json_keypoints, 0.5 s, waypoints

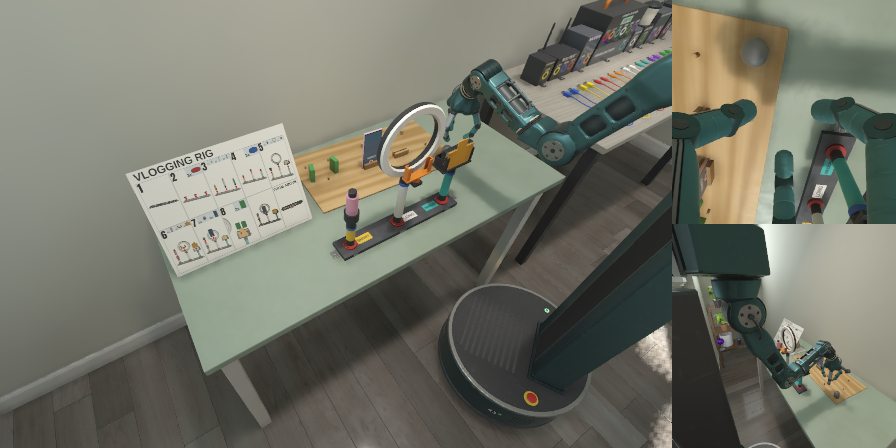R 483 -218 150, 0 0 -100, -61 79 0, 54, tips 0 -36 153, 31 18 153, -31 18 153. Base. Camera 346 842 846, 31 -57 -76, -88 -48 0
{"arm": {"points": [483.1, -217.1, 270.5, 505.7, -247.0, 150.6, 460.5, -188.3, 150.4], "thumb": [0.0, -35.5, 152.6], "index": [30.5, 17.6, 152.6], "middle": [-30.5, 17.6, 152.6]}, "base": [0.0, 0.0, 0.000]}

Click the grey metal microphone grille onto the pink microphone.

{"arm": {"points": [483.1, -217.2, 227.4, 505.9, -247.5, 107.5, 460.3, -188.1, 107.3], "thumb": [0.0, -35.6, 152.6], "index": [31.0, 18.0, 152.5], "middle": [-31.0, 18.0, 152.5]}}
